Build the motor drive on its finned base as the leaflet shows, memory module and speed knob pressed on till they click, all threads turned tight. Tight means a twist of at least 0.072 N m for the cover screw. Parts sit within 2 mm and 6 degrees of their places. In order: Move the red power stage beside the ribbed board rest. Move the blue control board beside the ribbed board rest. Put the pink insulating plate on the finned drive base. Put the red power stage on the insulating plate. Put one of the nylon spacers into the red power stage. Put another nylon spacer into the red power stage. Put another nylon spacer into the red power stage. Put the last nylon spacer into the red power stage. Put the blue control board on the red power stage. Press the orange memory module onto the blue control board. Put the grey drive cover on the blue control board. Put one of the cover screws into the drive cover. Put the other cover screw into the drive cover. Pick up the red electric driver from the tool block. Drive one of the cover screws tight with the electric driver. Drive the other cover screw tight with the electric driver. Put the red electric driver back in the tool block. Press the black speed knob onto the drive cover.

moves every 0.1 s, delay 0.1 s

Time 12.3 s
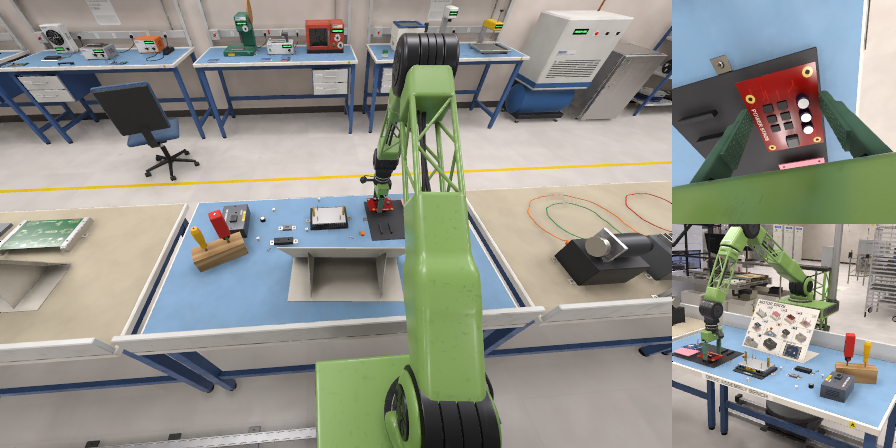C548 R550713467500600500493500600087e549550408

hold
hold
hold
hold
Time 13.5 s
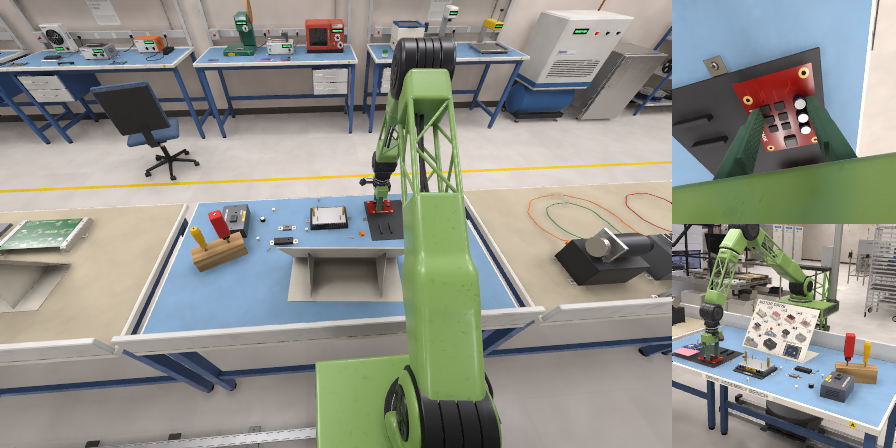C548 R550715467500600500493500600055e548552409

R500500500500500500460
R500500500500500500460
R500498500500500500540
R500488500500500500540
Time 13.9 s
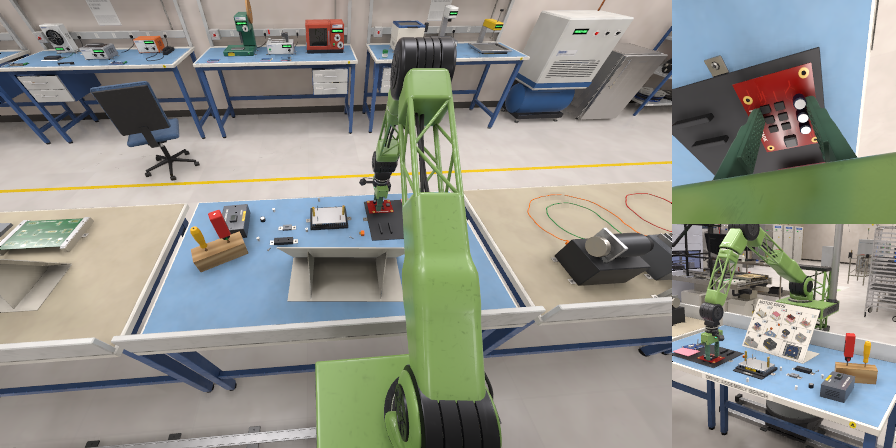C548 R550715467500600500493500600054e548552409

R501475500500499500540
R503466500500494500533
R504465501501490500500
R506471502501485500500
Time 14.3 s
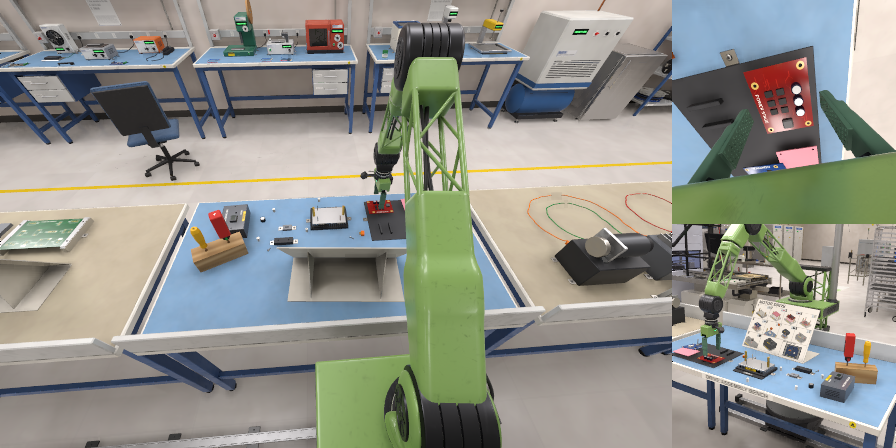C548 R551703468500600500487500599096e549545405

R509479502501479501500
R512490503501473501500
R514495503502469500500
R514498503503468500500
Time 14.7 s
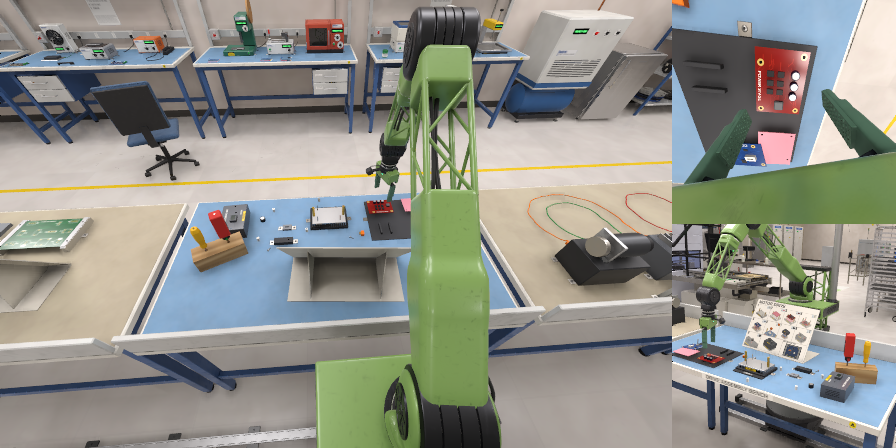C548 R555696469499600503453497588096e552538400

R514500503503467500500
R514501503503466499500
R515500503503466499500
R515500503503467499500
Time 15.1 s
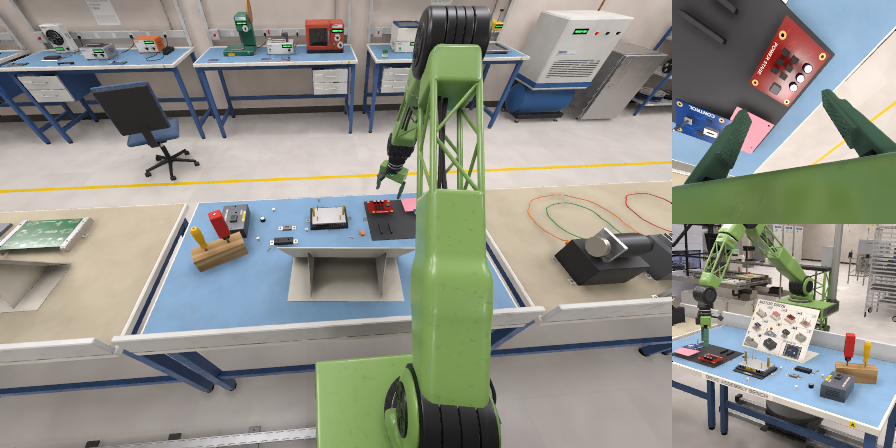C548 R561695470498600506415495553096e557538399

R514500503503467498500
R513500502503467498500
R514500502503468498500
R515500503504468498500
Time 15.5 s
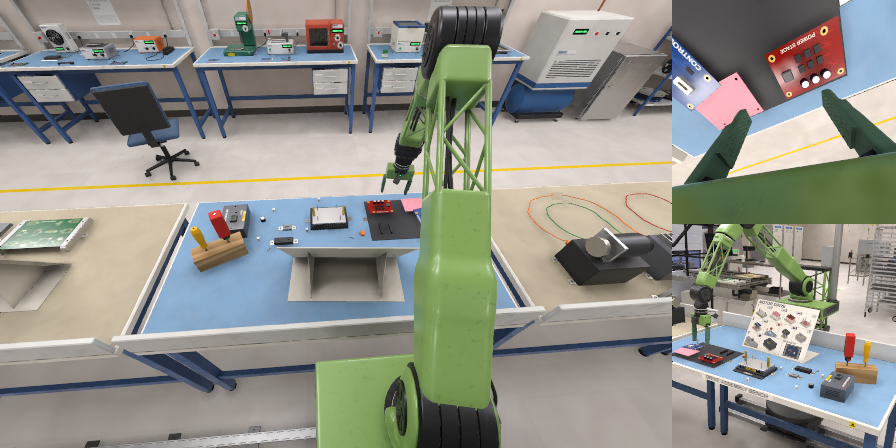C548 R568695471496599509400496504096e562538399

R513500503504468498500
R513500503504469497500
R512500503504472497500
R510500502503478498500
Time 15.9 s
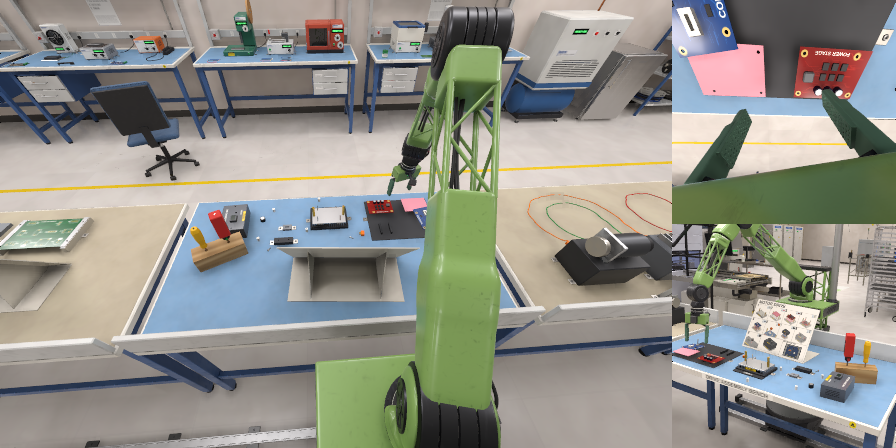C548 R574695472494599513410501457096e566538398

R506500501501488499500
R502500500500496499500
hold
hold
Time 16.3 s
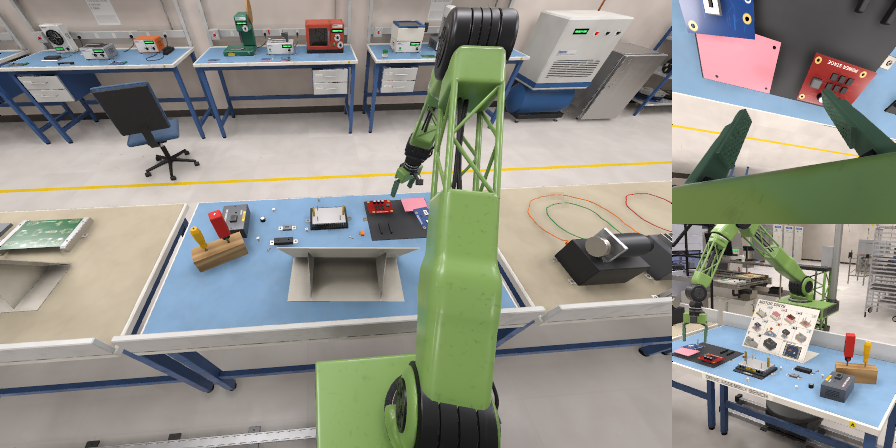C548 R576695473494599514418503443096e569538398

B500501499
B500507492
B500520478
B500534463
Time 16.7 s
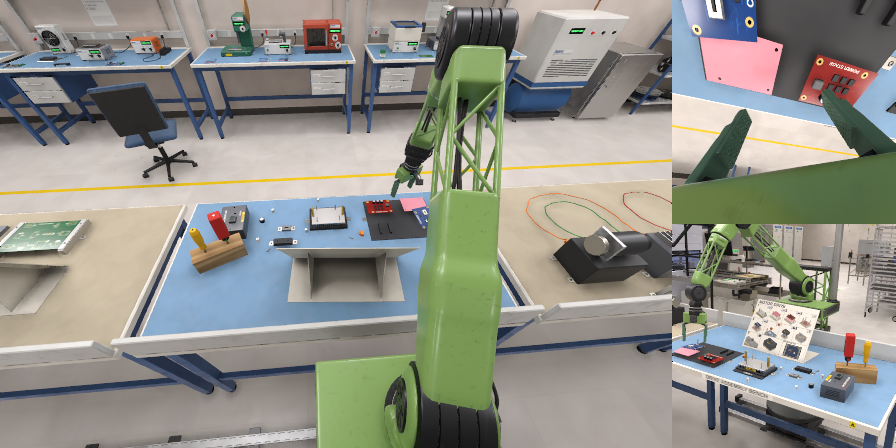C548 R576695473494599514418503443096e568538398

R499499500 B499545451
B497552444
B494555440
B492553441
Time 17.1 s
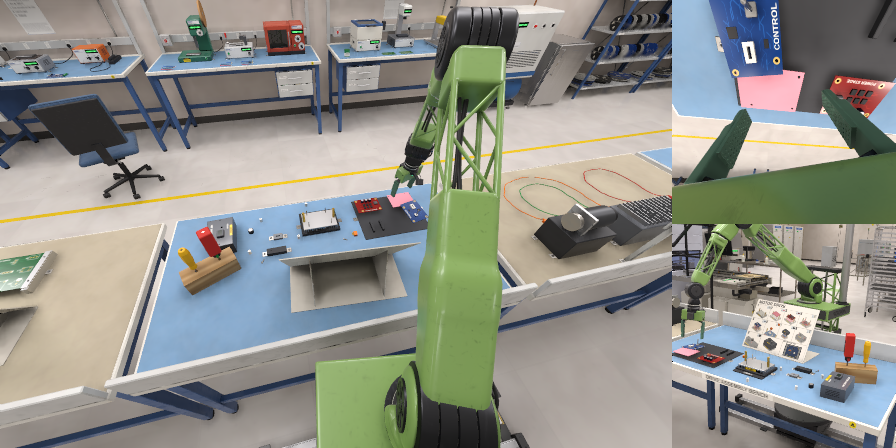C548 R576695473494599514418503443096e568538399

B491547447
B491538457
B493527469
B496513484
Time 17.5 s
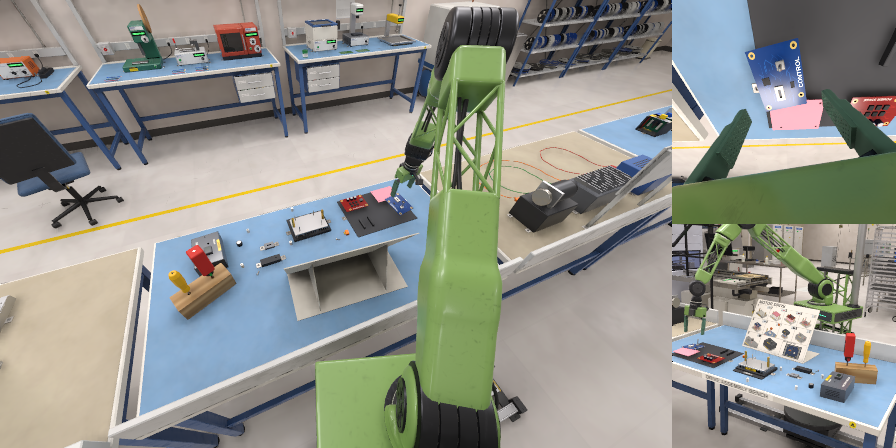C548 R576695473494599514418503443096e568538399

hold
hold
hold
hold
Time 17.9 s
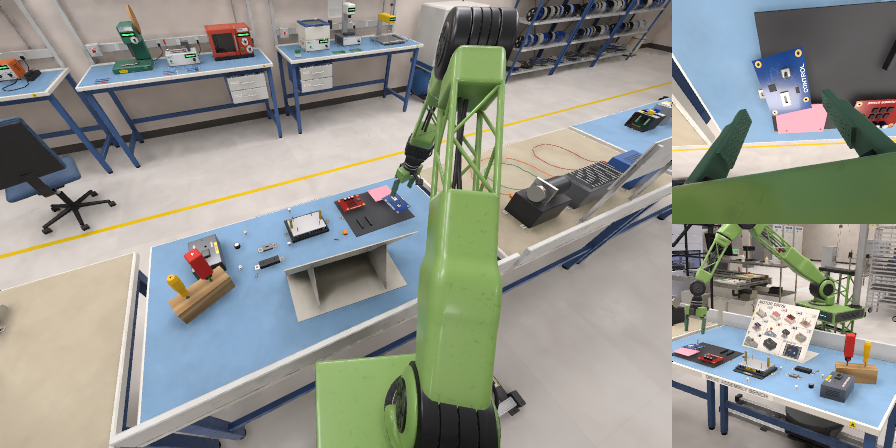C548 R576695473494599514418503443096e568538398

hold
R500502500
R500513500
R499524500
R499527500
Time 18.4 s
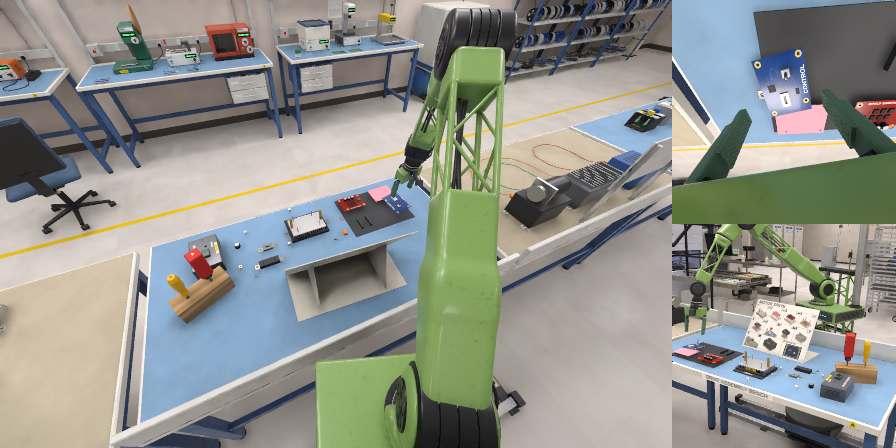C548 R576697473494599514418503443096e569540400

R500522499
R500512499
hold
hold
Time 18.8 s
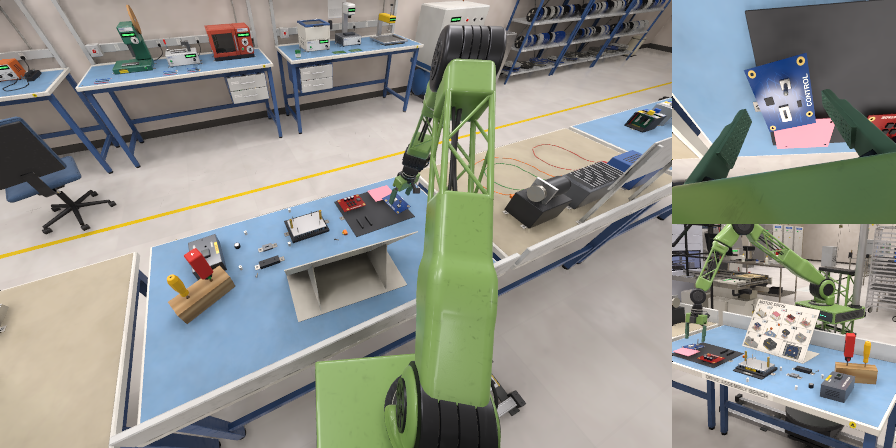C548 R576707472494599514418503443096e569546403

hold
R501509501
R501517501
R501520502
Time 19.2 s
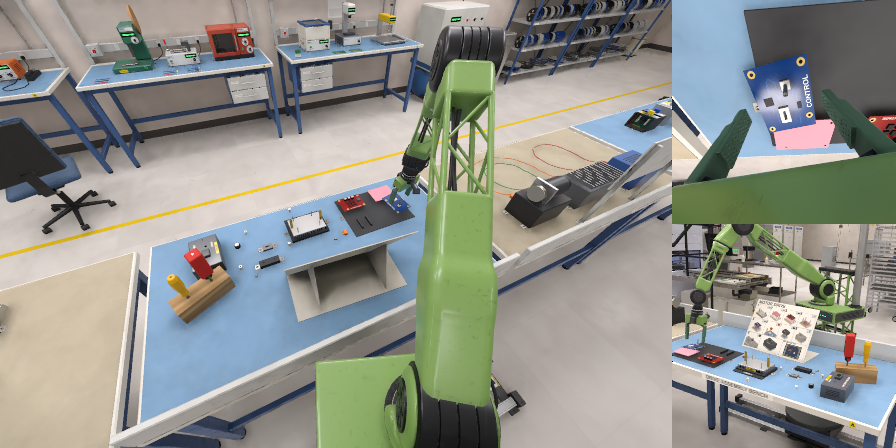C548 R576708473494599514418503443096e569547405

R500517501
R500513500
R500509500
hold
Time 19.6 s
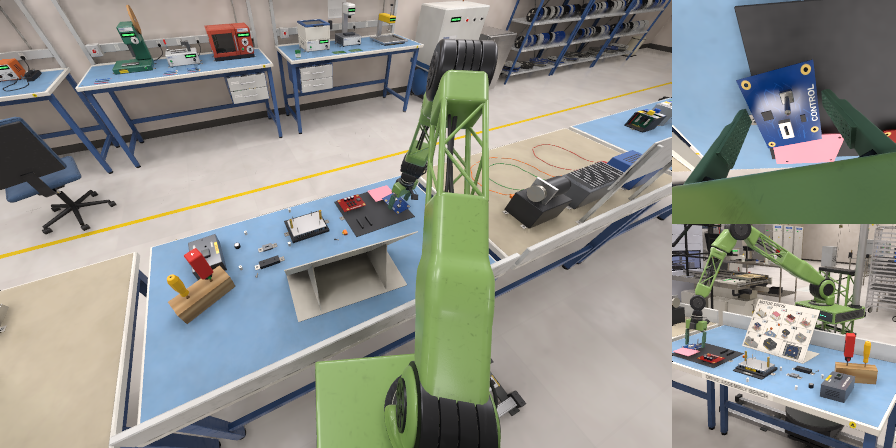C548 R576716473494599513418503443096e570553408

R500501500
hold
hold
R500500500500500500460
R500500500500500500460
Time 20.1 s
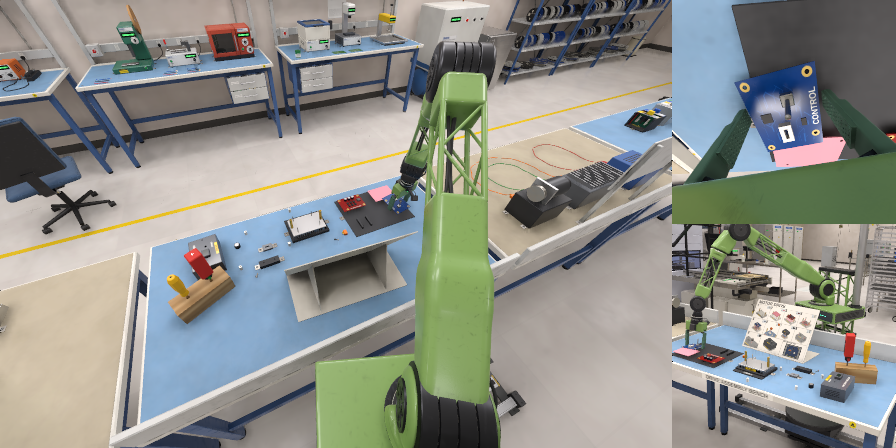C548 R576717473494599514418503443096e570554408

R500500500500500500460
R500500500500500500490
R500500500500500500490
R500500500500500500490
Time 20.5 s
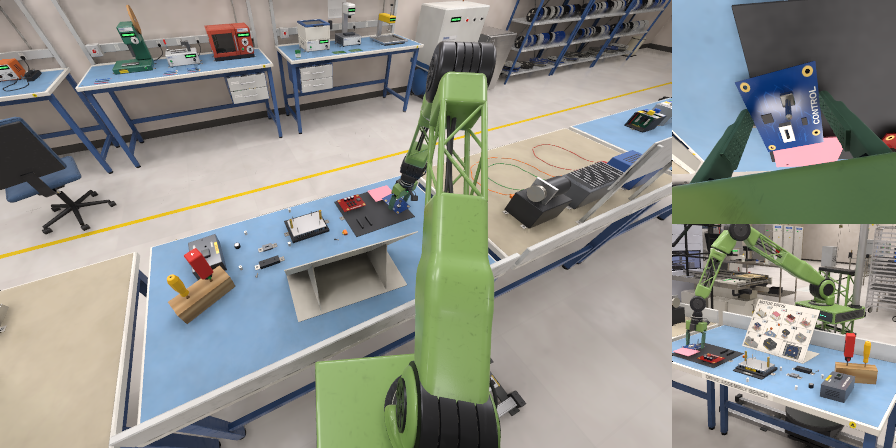C548 R576717473494599514418503443087e570554408

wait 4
R500489500500499500500
R498479498500498500500
R492478494500493499500
R486485491499487498500
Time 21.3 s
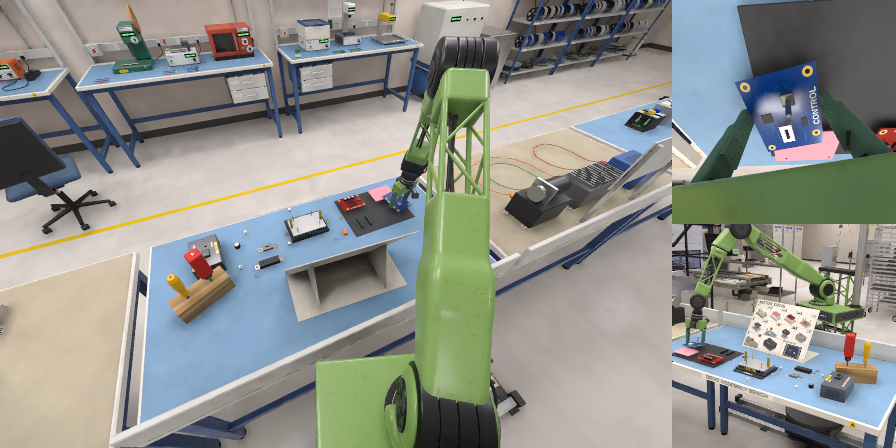C548 R575712472494599514418503442087e570550406

R479491486499480497500
R473494482499475496500
R469498479498471495500
R467500478498468495500
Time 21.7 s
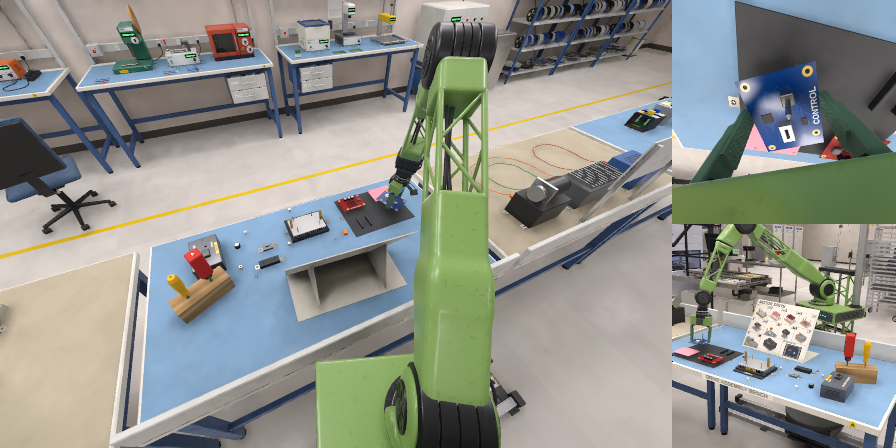C548 R567707467495599511439506421087e563544403

R467499476498468496500
R466499476497468497500
R466501477497468497500
R467501478497469497500
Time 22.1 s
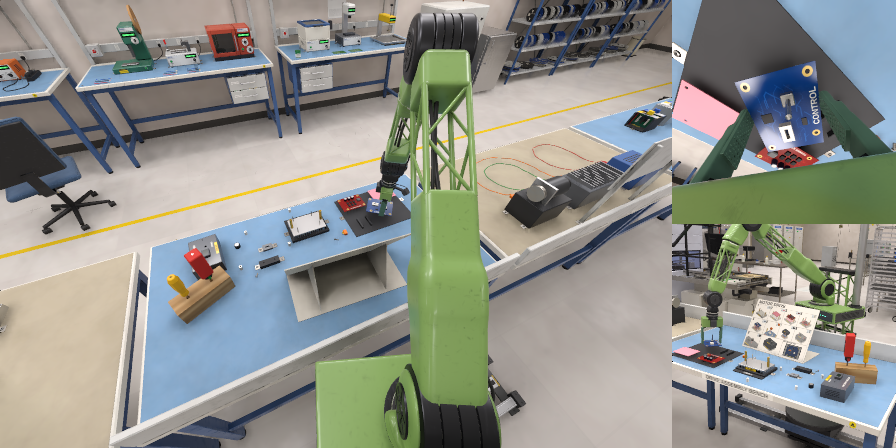C548 R552707456498600506485506401087e551541402

R470500480497471498500
R474502482497475499500
R481505487498482499500
R487507491499488499500
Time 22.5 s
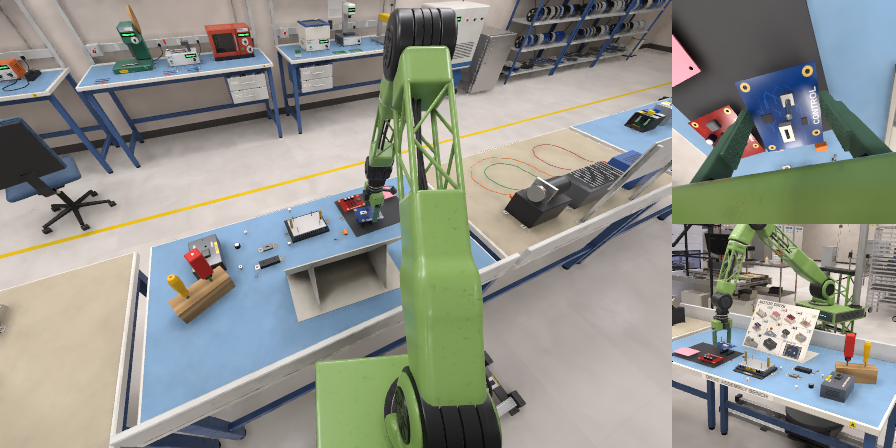C548 R538708447500600501529501404087e540539400

R494511496499494500500
R499513499
R500509500
hold
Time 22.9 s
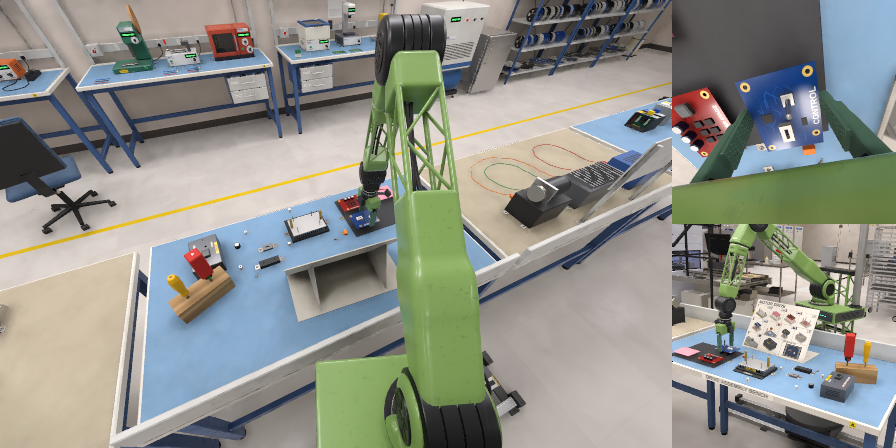C548 R535713445500600500540500408087e537542402

hold
hold
hold
R500500500
R500501500
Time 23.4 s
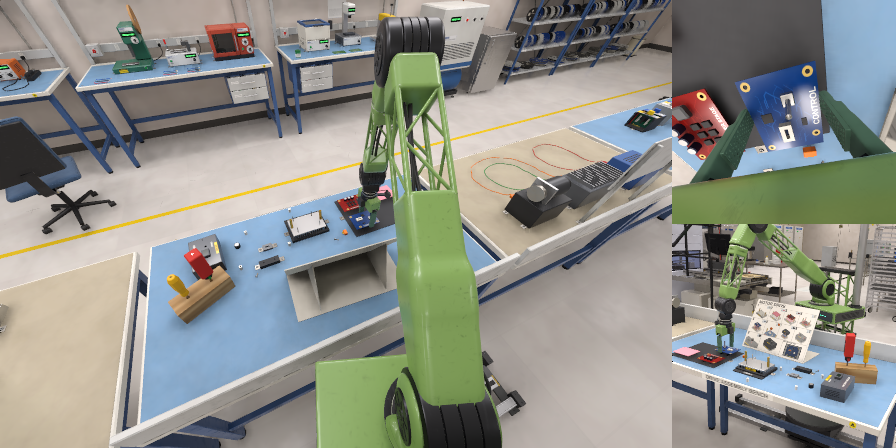C548 R535713445500600500540500408087e537542403

R500503500
R500503500501499500500
R500504500
R500504500500500500500
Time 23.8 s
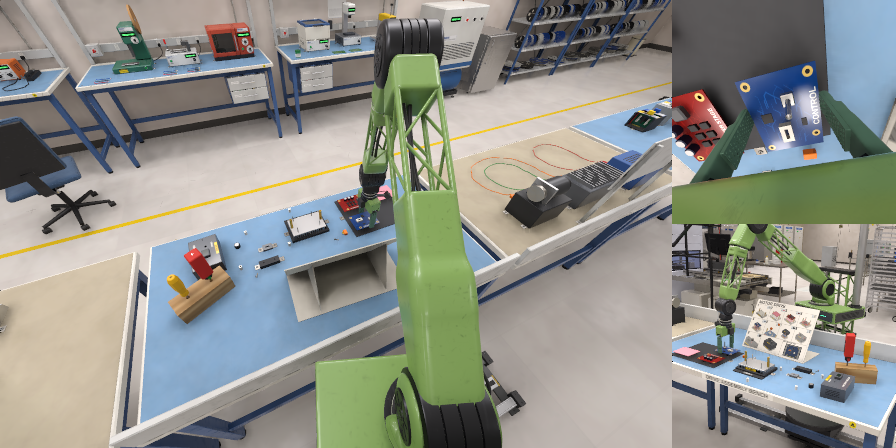C548 R535715445500600500541500409087e537543403

hold
hold
hold
hold
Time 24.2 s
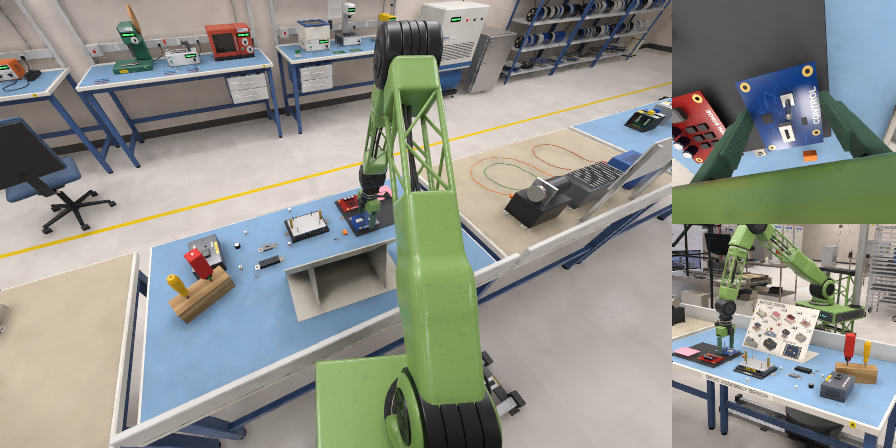C548 R535715445500600500540500408087e537544404

R500500500500500500510
R500500500500500500509
hold
hold
hold
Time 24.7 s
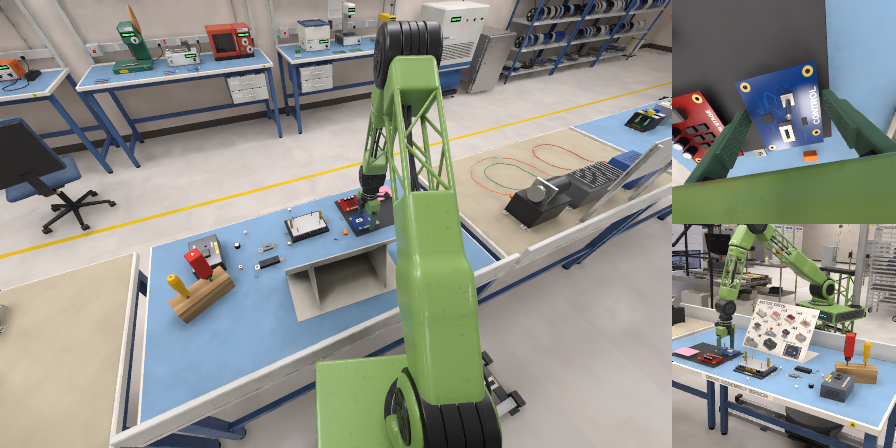C548 R535716445500600500540500408096e537544404

hold
R501486501
R501472502
R504465506
R507467513
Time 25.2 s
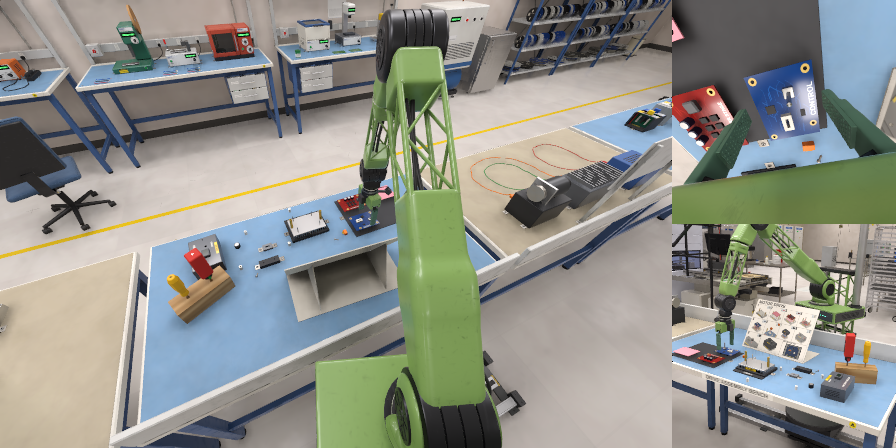C548 R535707446500600500540500408096e537539401

R512473522
R516480530
R521490539
R523496545
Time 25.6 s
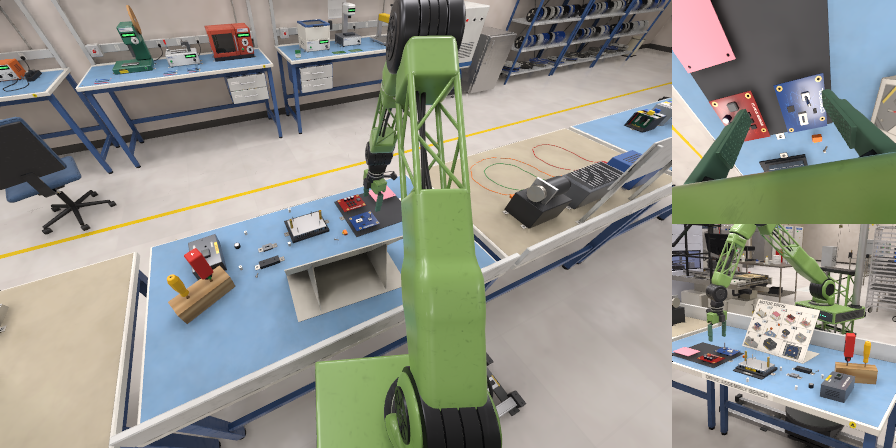C548 R541696457500600500540500409096e542534397

R525499547
R525501546
R525503546
R523506544501499500500
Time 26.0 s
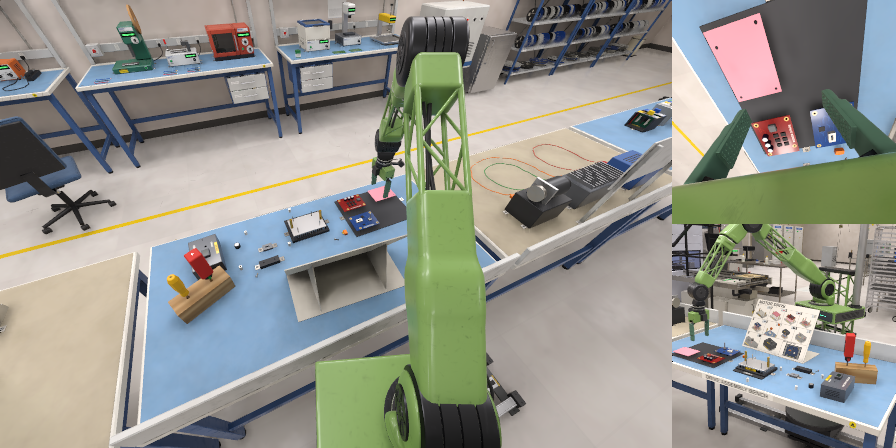C548 R552696477500600500540500408096e549542403

R518511536
R514516526
R508518515
R503517507
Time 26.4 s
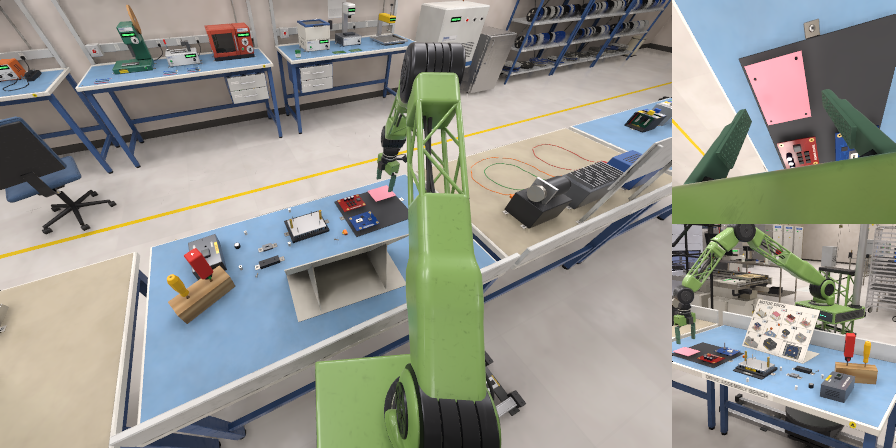C548 R560701492500600500541500409096e555554410

R500510502
R500503500
hold
hold
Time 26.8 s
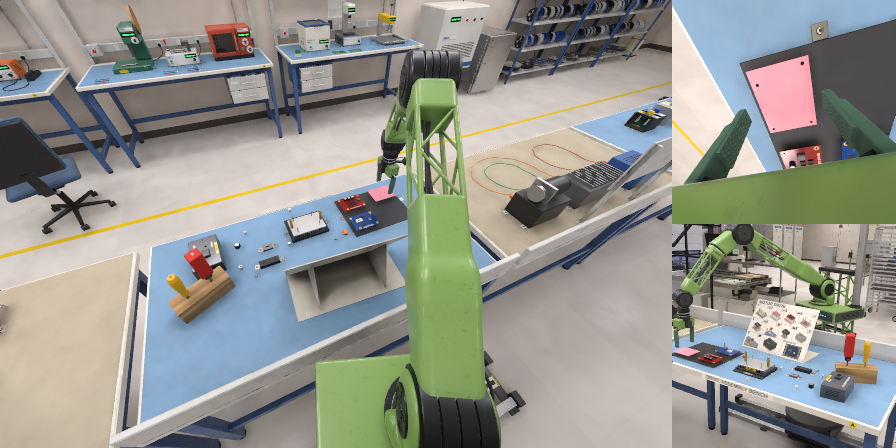C548 R560705493500600500541500409096e555558413

R497509499
R494517497
R494520497
R497518498
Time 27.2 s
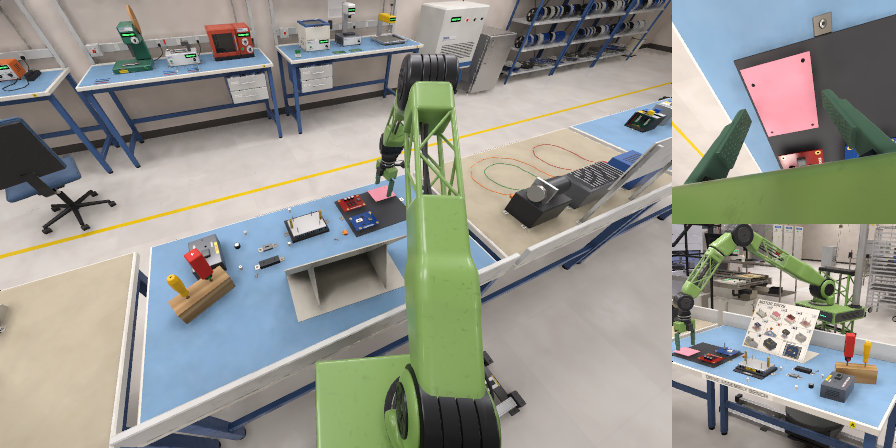C548 R559710492500600500541500409096e555560413

R499513499
R500509500
R500504500
hold
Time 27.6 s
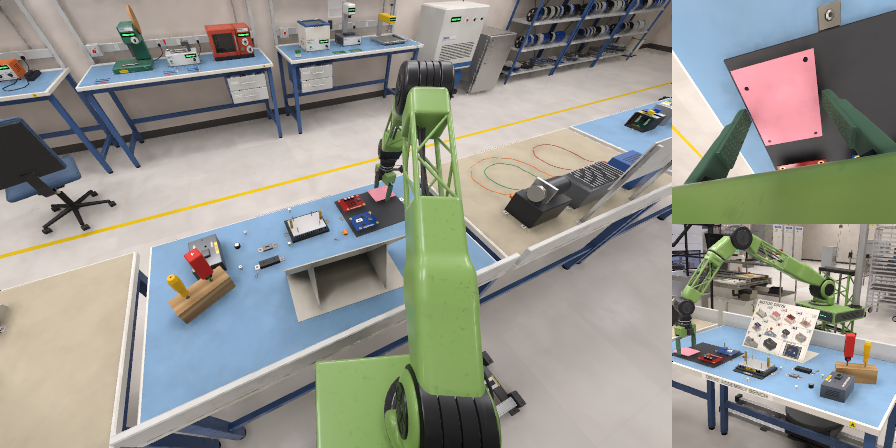C548 R558715491500600500541500409096e554564416

hold
R500500499500501500460
R500500500500501500460
R500500500500500500460
R500500500500500500460
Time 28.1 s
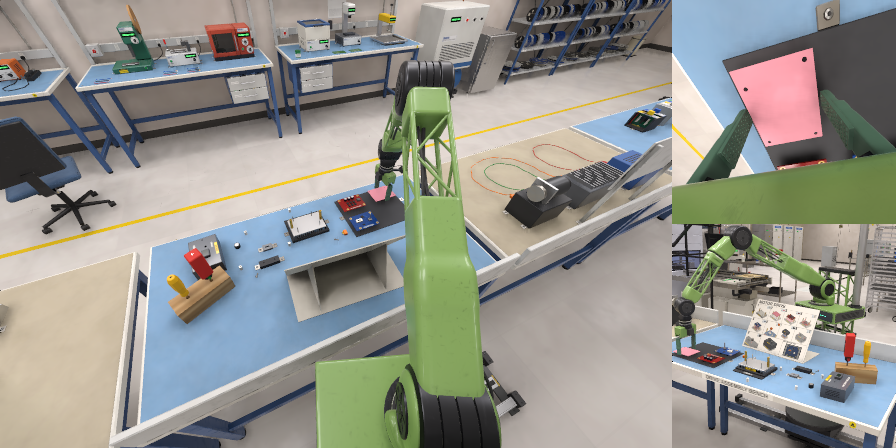C548 R558715491500600500540500408088e554565416

R500500500500500500490
R500500500500500500490
R500500500500500500490
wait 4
R500486500
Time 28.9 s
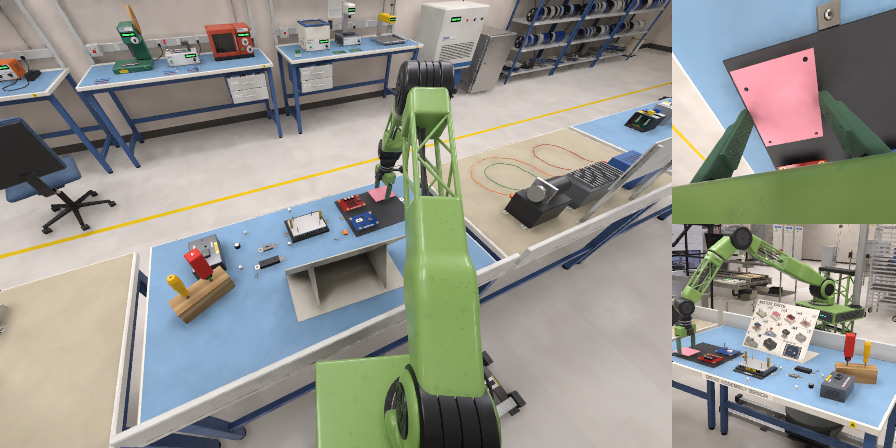C548 R558715491500600500540500408087e554565416

R499471500
R497460501500504500500
R494459503499508500500
R491467505499513500500
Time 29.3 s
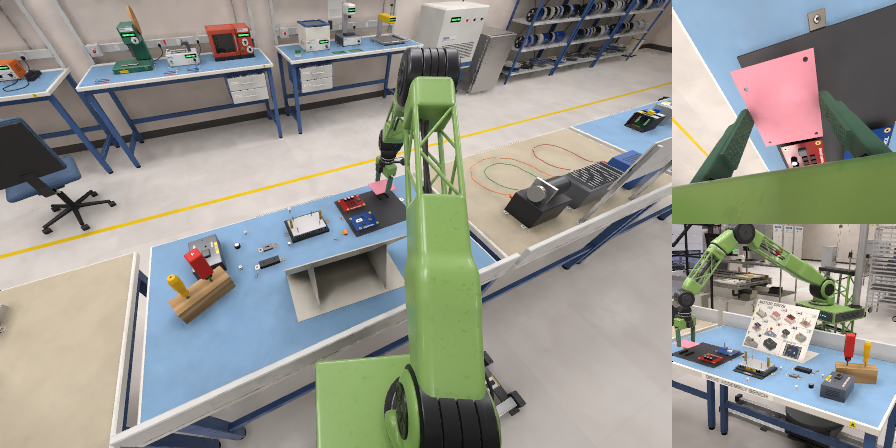C548 R557702492500600500536500407087e554557412

R488476507500518500500
R483487510500525500500
R479494511500530500500
R476498512500532500500
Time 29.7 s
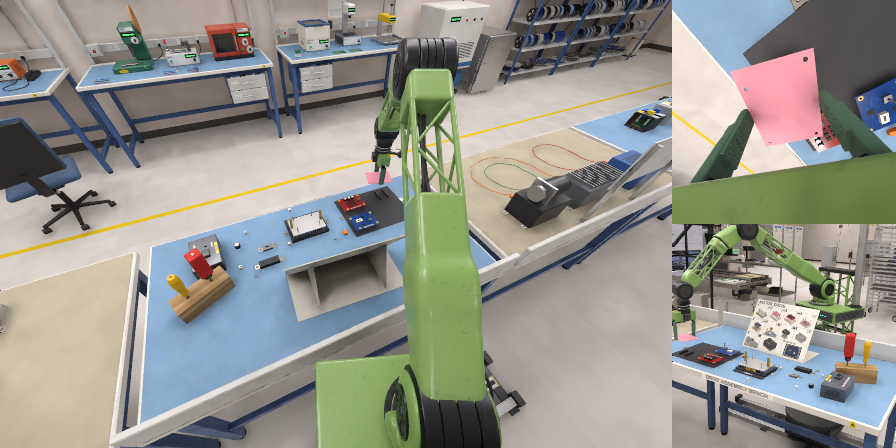C548 R551693495500600500504500400087e550552409

R477500512500533500500
R481500511500529500500
R484501509500522500500
R491500505500512500500
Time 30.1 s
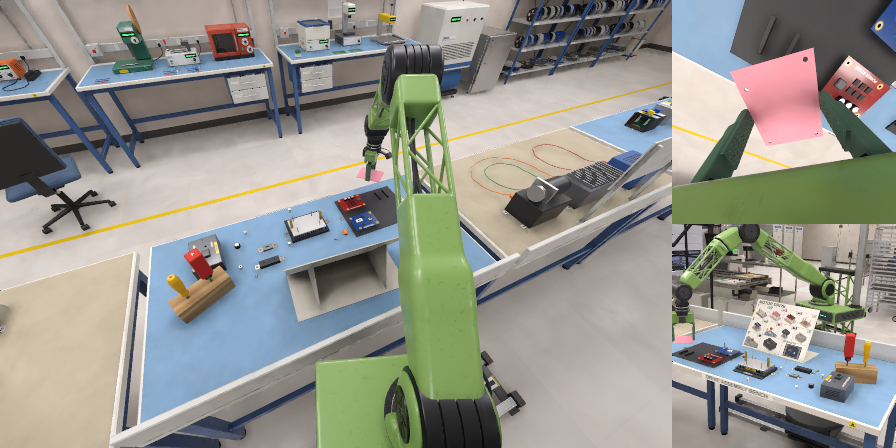C548 R542693500500600500459500409087e544555411

R498500501
hold
hold
B500499501
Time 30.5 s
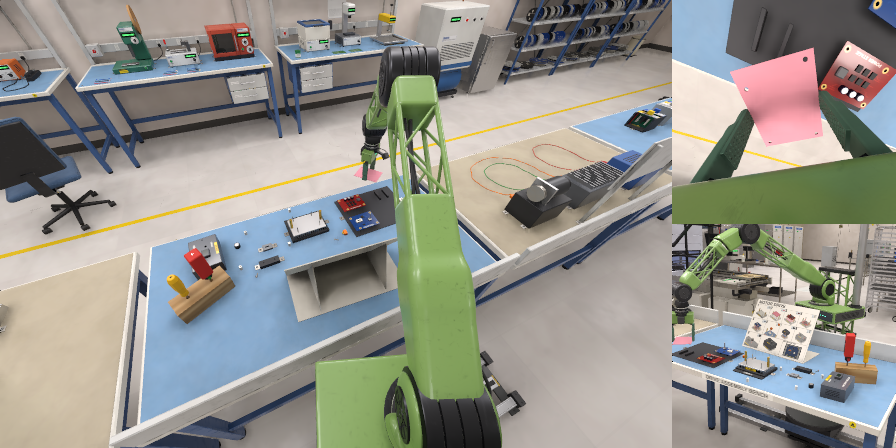C548 R540693501500600500453500412087e542557412

B501496504
B503491509
B505485515
R500500500 B507479522
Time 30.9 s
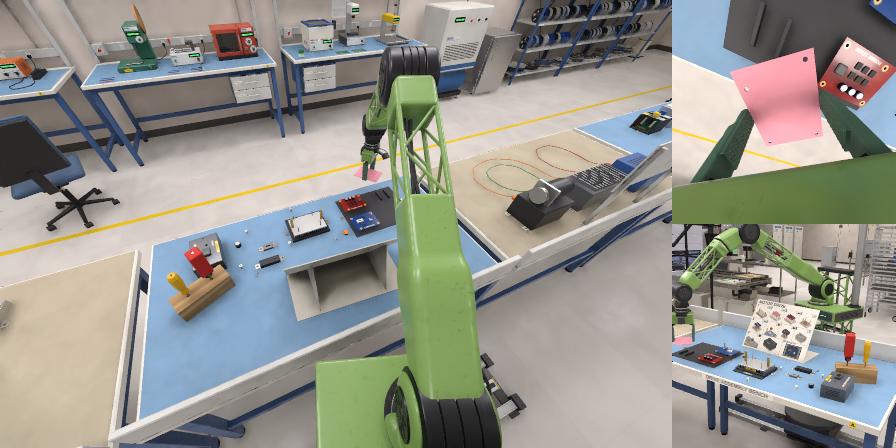C548 R540693501500600500453500412087e542556411

B509473528
B510467534
B510462540
B511456544
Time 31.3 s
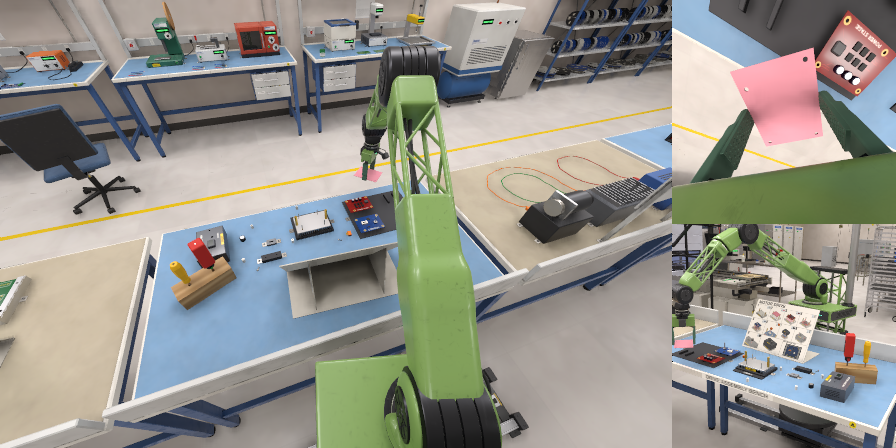C548 R540693501500600500453500412087e542557411

B510451548
B509446552
B508442556
B506438558
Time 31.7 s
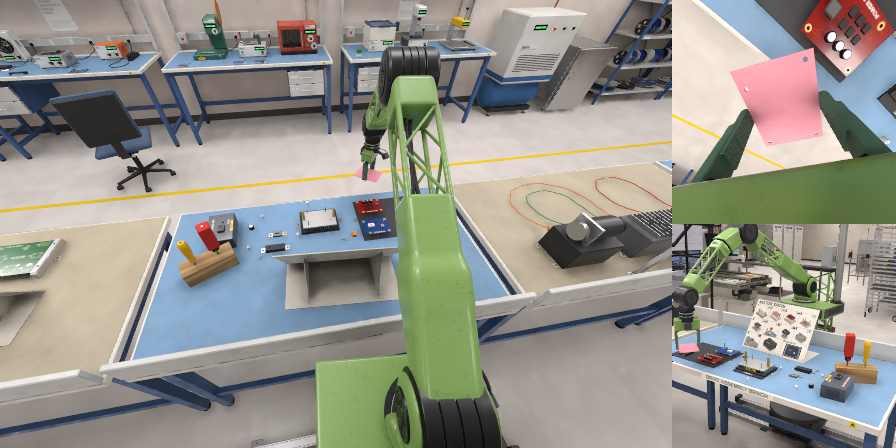C548 R540693501500600500453500412087e543557411

B503436560
B500434561
B497434562
B493434562
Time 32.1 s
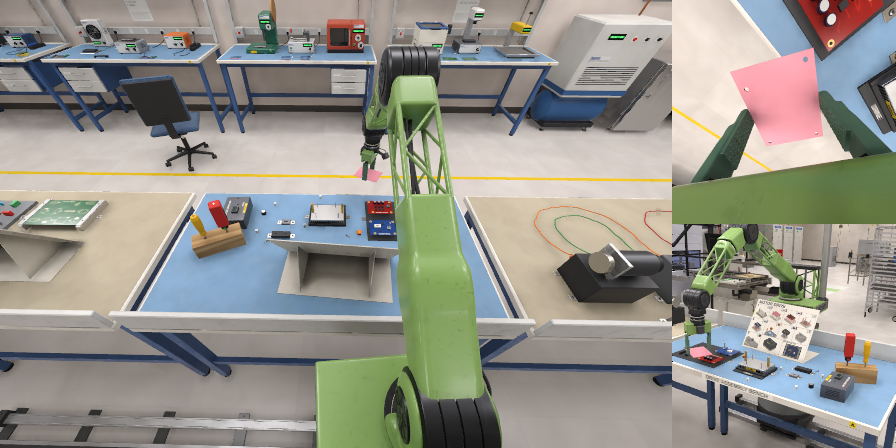C548 R540693501500600500453500412087e542557412

B491436561
B488438559
B485441556
B484445554
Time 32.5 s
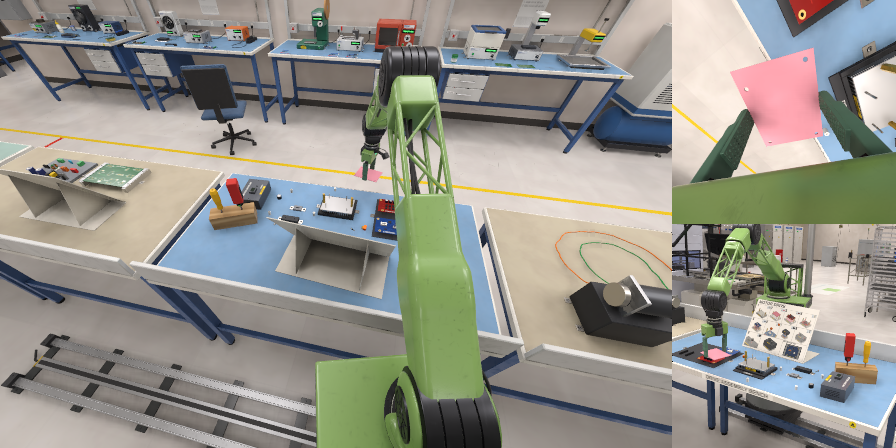C548 R540693501500600499453500412087e542557412

B483451551
B483456547
B484461542
B484467536
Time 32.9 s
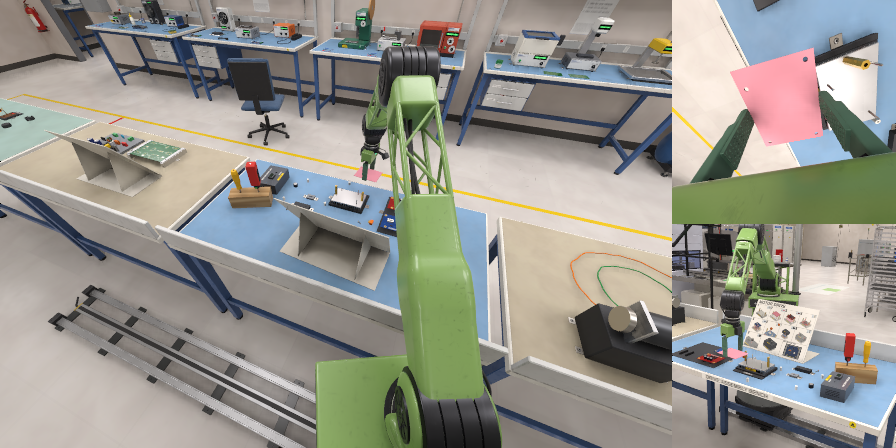C548 R540693501500600500453500412087e543557413

B485472531
B488478526
B491484519
B494489512
